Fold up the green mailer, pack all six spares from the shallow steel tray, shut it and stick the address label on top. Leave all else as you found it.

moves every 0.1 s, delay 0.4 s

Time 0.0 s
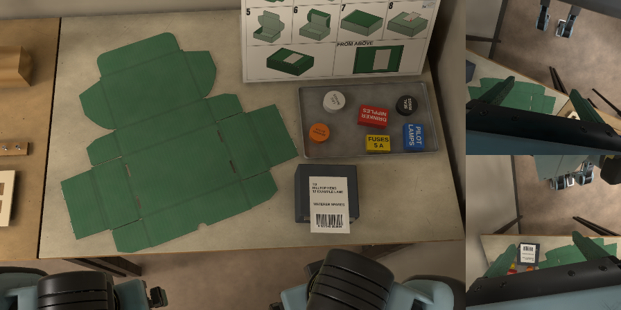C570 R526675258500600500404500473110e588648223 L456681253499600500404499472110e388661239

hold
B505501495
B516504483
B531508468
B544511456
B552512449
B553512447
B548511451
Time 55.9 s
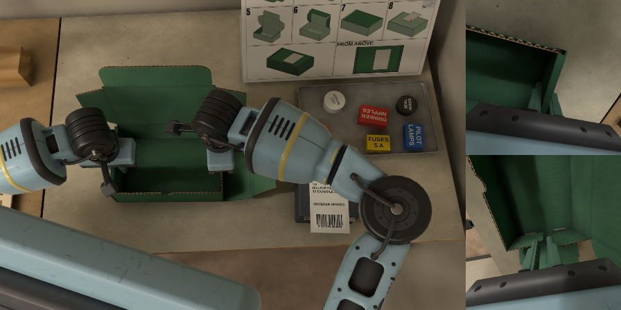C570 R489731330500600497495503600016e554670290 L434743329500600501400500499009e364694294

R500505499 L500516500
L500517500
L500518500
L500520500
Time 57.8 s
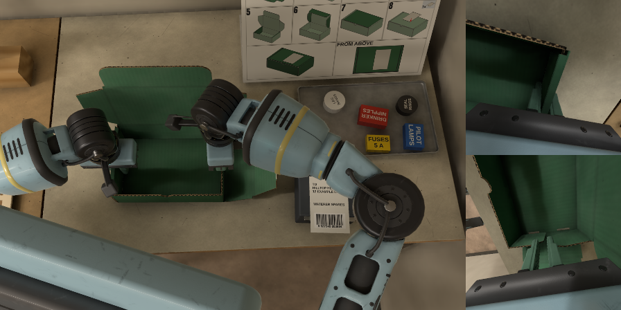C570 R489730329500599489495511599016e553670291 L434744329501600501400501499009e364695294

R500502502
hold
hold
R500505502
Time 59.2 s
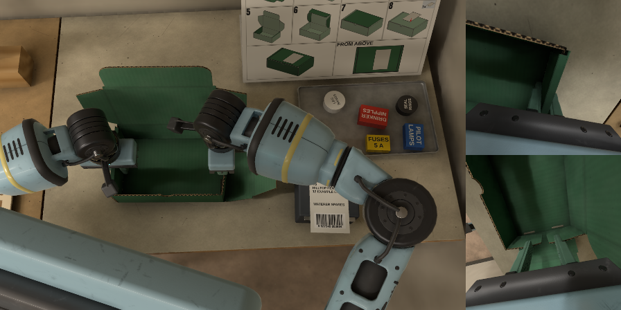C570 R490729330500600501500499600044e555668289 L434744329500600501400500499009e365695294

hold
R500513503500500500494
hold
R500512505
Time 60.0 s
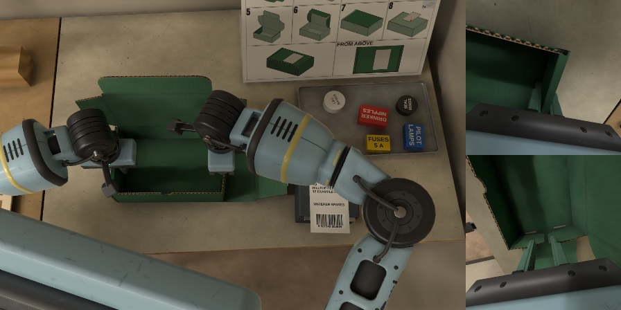C570 R490730329500600499500501600029e555669289 L434744329500600501400500499009e365695294

hold
R500512504501500500496
hold
hold
hold
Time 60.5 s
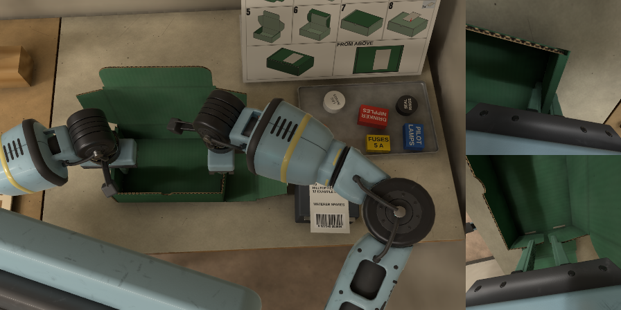C570 R490730329500600500500500600031e555668289 L434744329500600501400500499009e365695294

R500504503
R500496502
R501492506
R501491510501500500494
R500497511
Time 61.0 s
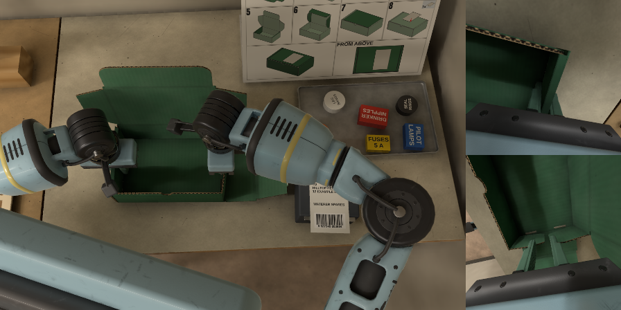C570 R490730329500600499500501600028e555668289 L434744329500600501400500499009e365695294

R500502510500500500494
R500506507500500500493
R500509504 L499517500499499501500
R500509502
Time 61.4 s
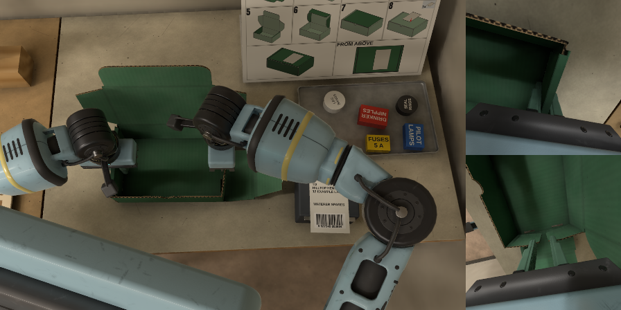C570 R491727331500600500500500600021e555667289 L434744329501600501400501499009e364695293

R500509501
R499508500
R499508500
R498508500
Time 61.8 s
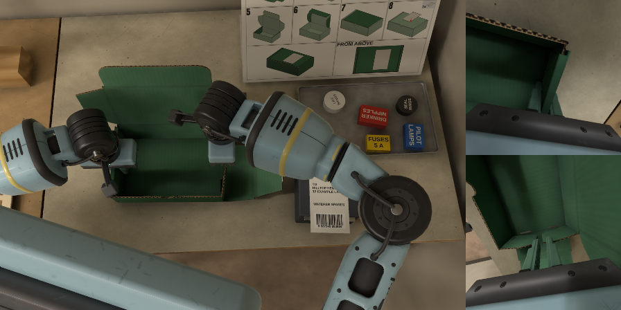C570 R491729333500600500500500600014e554669290 L434744329500600501400500499009e365695294

R498508499
R498508499
R498508499
hold
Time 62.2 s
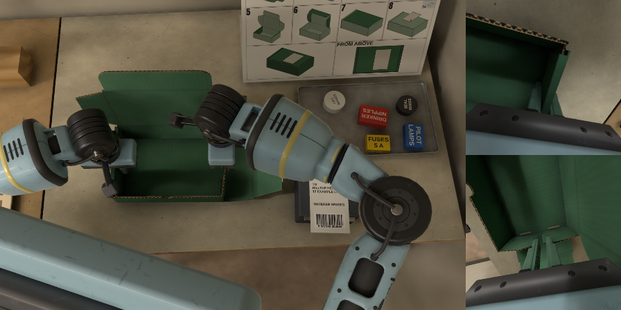C570 R490730333500600501500499600014e554669290 L434744329500600501400500499009e365695294

hold
hold
L499509500
L499501500499499500515
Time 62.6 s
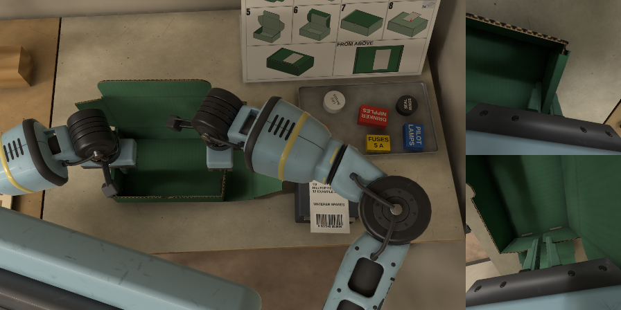C570 R490731331500600501500499600014e554669290 L434744329500600501400500499009e365695294

L499500500499499500504
hold
L500500501
L500498501
L501491502500501500500
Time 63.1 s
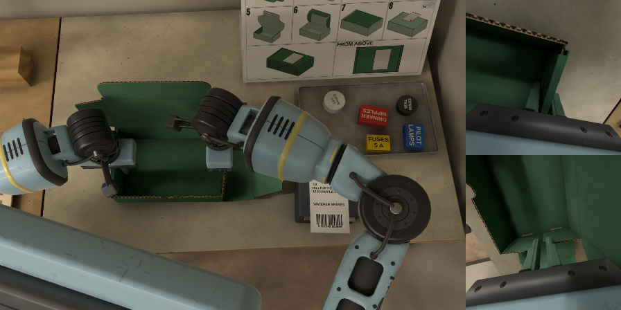C570 R489731331501600500500500600013e554669290 L434744329500600501400500499022e364695294

L502485503500502500500e503488501
L501488502
L500496502500501500503
L499500501
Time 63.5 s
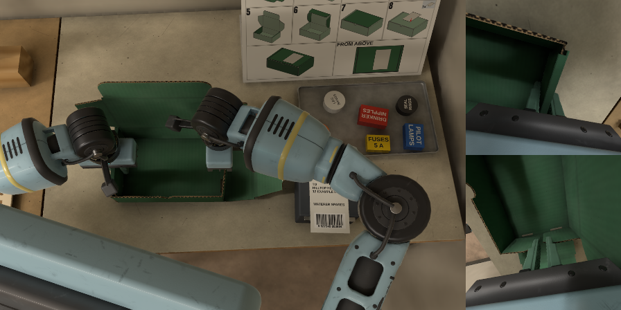C570 R489731331500600501500499600013e554669290 L434742329500600500400500499013e365694294

L500500501500500500497
hold
L500501501499500500495
hold
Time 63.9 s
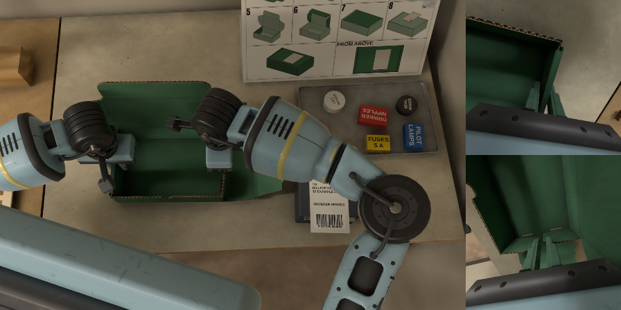C570 R489731331500600501500499600013e554669290 L434739329500600500400500501016e365692294

L501502500
L501507500500500500497
L501512500
L500515500
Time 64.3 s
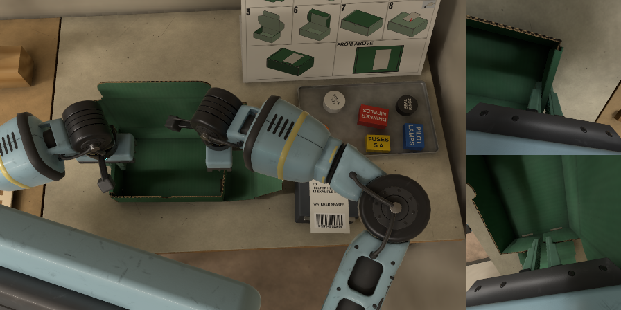C570 R489731331500600501500499600013e554669290 L434739329500600500400500501009e365692294

L500517500
L500520500
L500522500
L500525500
L500527500499500500504
L500528500
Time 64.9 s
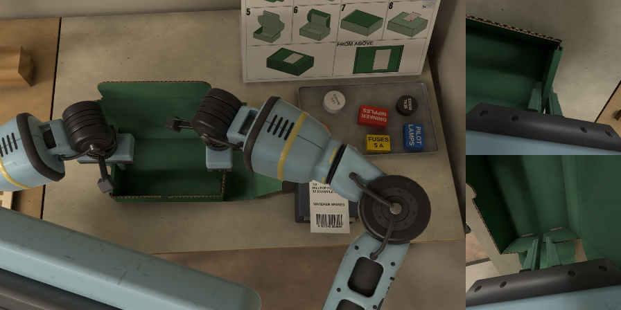C570 R489731331500600501500499600013e554669290 L434739329500600501400500500009e365692294

L500527500
L500529500498500500500
L500530500
hold
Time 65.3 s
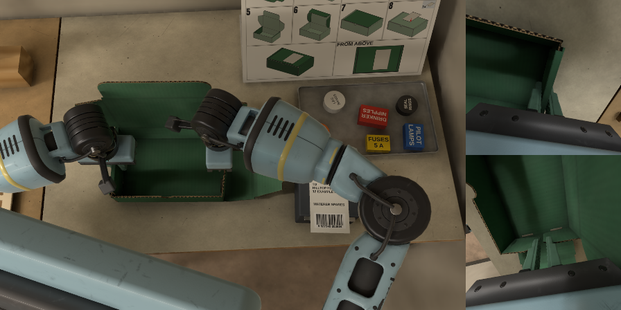C570 R489731331500600501500499600014e554669290 L434740329500600502400500500009e365692294

hold
hold
R501505501497500500500
R501505501495500500504
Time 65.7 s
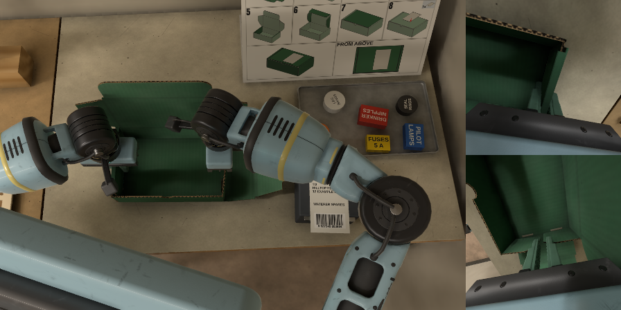C570 R489731331500600501500499600014e554669290 L434743329500600502400500500009e365694294

R500504500495500500500
R500504500496500500508
R500504501497500500500
R500505501497500500504
R500505500
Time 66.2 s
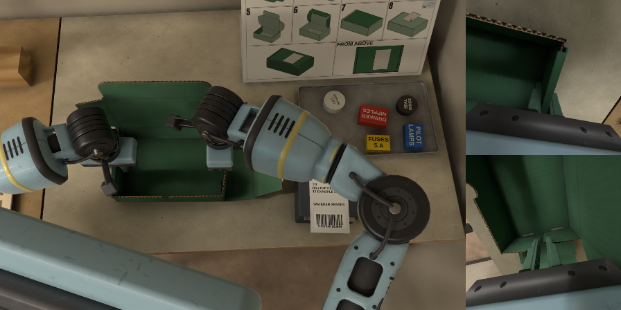C570 R490731331500600497500503600017e553669290 L434743329500600502400500500009e365694294

R500505500499500500505
hold
R500507501500500500500
R500509502502500500500
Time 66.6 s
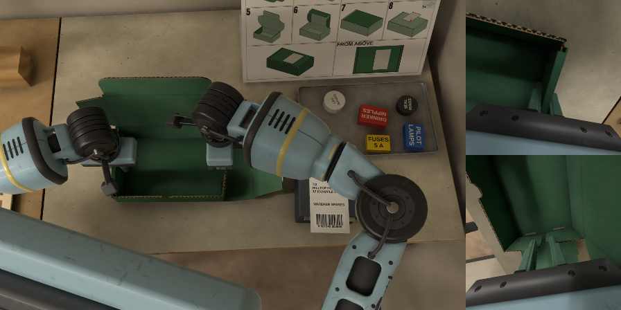C570 R490730330500600494500506600025e553670291 L434743329500600502400500500009e365694294

R500510502503500500496
R500510502503500500500
R500510502503500500497
hold
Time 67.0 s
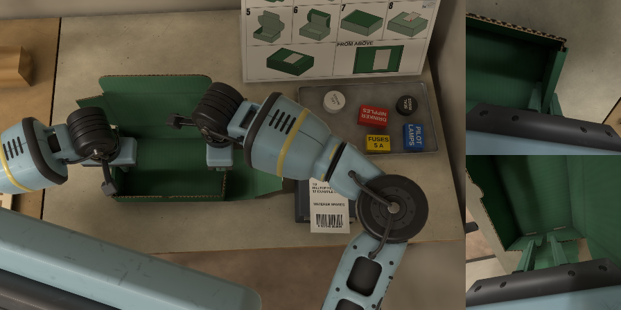C570 R490730330500600495500505600029e553669290 L434743329500600502400500500009e365694294

hold
L499520500
L499521500
hold
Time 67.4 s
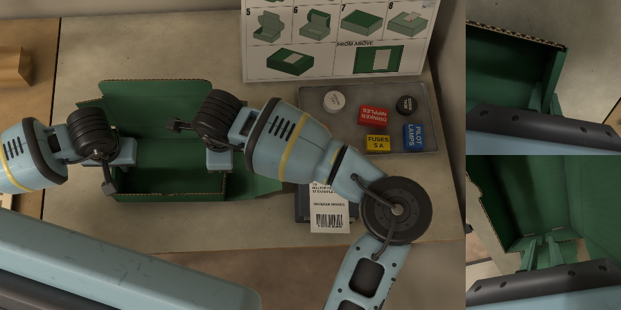C570 R489731331500600501500499600021e555669290 L434743329500600502400500500009e365694294

L499522500
hold
L499522500
L499522500
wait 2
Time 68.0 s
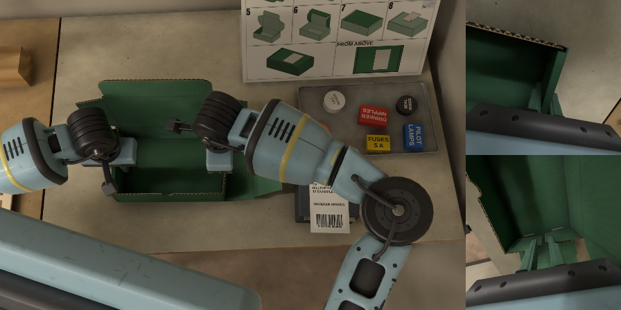C570 R489731331500600502500498600021e555669290 L435744329500600502400500500010e365694294

L499510500
L499500500498500500515
L500492499498500500503
L501485498499501502521
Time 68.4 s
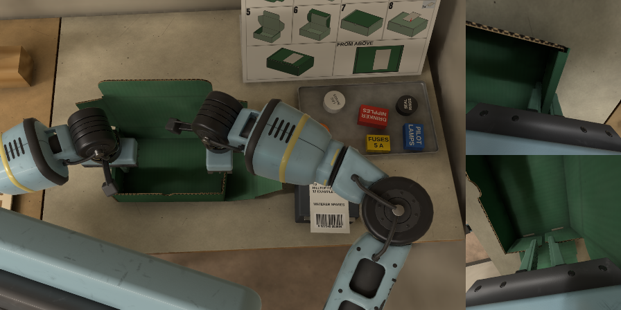C570 R489731331500600502500498600021e555669290 L435744329500600502400500500009e365695294

L499486498500509510500
L496489499501519518540e522477506
L496489503504527520540e522468504
L498488506506531520536e520471502
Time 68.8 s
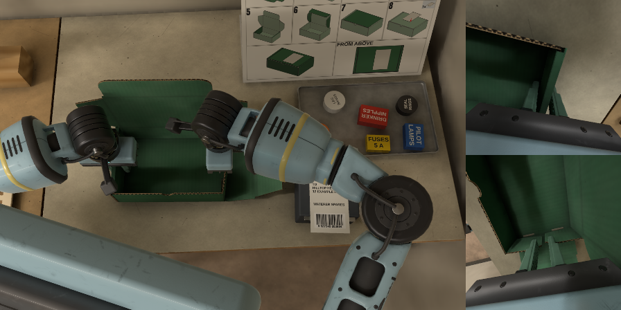C570 R489731331500600501500499600021e555669289 L434742329500600500400500501013e365694294

L499488508507533520500e518469499
Re500500500 L500490508507534519519e515470497
L504491508505536515500e507477496
L508494507503538512500e500488497
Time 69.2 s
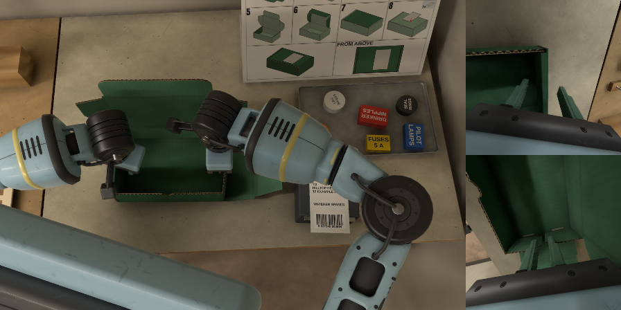C570 R489731331500600501500499600021e555669289 L433736329476597510408474531065e372684295

L509495506502539511500e495492497
L507496506502536510500e491492496
L501498504501522506500e489494496
L495499502
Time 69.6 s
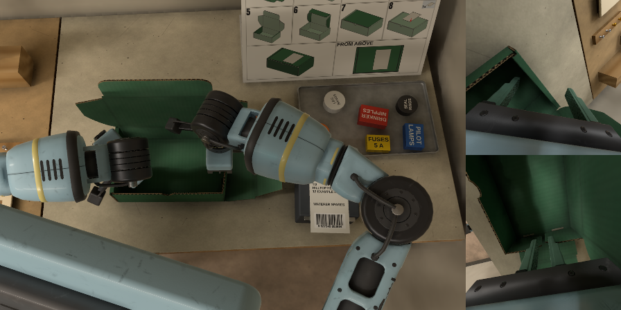C570 R489731331500600501500499600021e555668289 L434732332465587536446450568092e379672294

L495502501
L496504501
L496509501
L495514501
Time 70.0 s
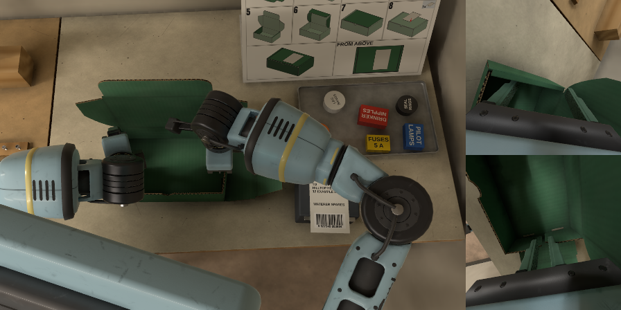C570 R489731331500600501500499600021e555668289 L436730334474582551484444581092e375669293

L494516501500500501500
L495515501
L496512501
hold
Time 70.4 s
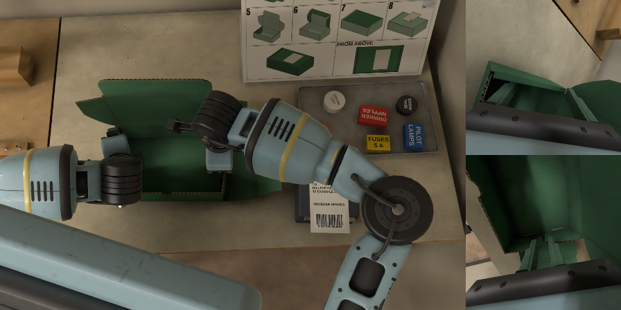C570 R489731331500600502500498600021e555668289 L436732334475582551484444581092e374669293

hold
L496513500
L496515501
L496516500
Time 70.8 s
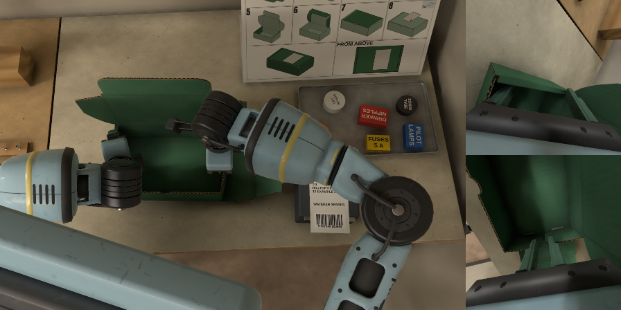C570 R489731331500600502500498600022e555668289 L435734334475581553484443581091e374671293

L496518500
L496519500
L496520500
L496520500
L496520500
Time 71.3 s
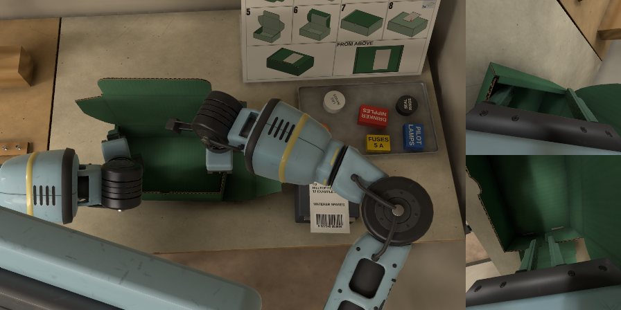C570 R489731331500600502500498600022e555668289 L435734334475581553484442580091e374671293

hold
hold
hold
L501503499496500501500
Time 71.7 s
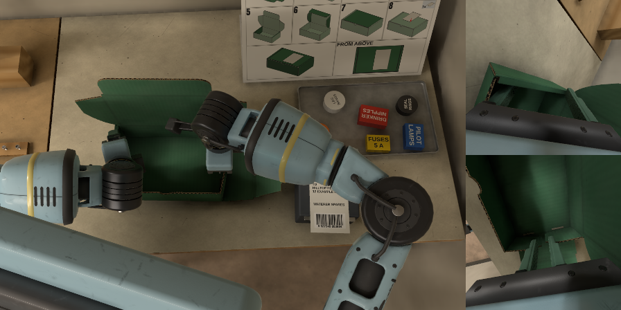C570 R489731331500600502500498600022e555668289 L435735334475580554484442580091e374671293

L505489498496498500493
L501488497496485495500
L495496495497469491500
L491504495497462490496
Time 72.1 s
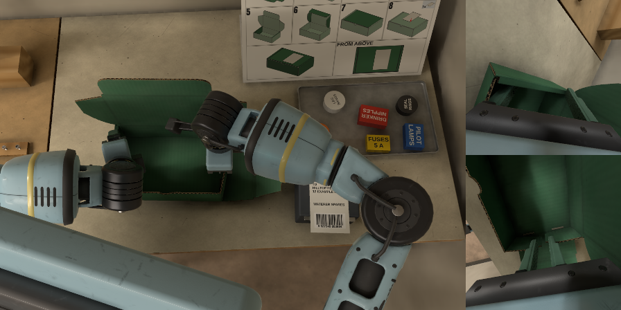C570 R489731331500600501500499600022e555668289 L435735334474580554484442580091e374671293

L491505496496461489493
L494507495495463486493
L498510494493465483493
L499511494493466481493
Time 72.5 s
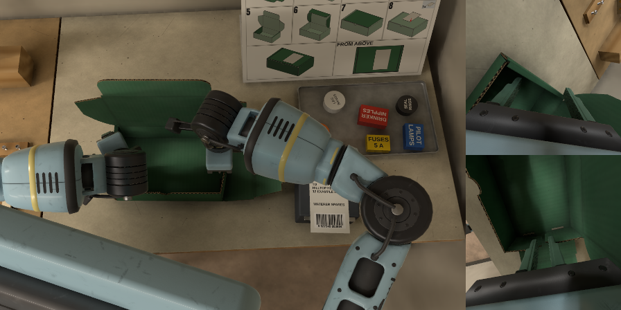C570 R489731331500600501500499600021e555668289 L434731332467585541456448573080e377671294

L500510495493467481493
L503508499494472479493e478512496
L506506503497477479493e475514494
L505507503499487487493e486511497
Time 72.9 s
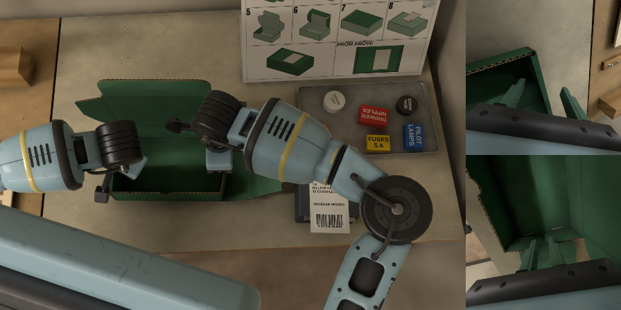C570 R489731331500600501500499600021e555668289 L432735329472595514413469539066e375676295

L502509502499496496493
L502505502500500499493
L501503501500500500493
L500501500500500500495
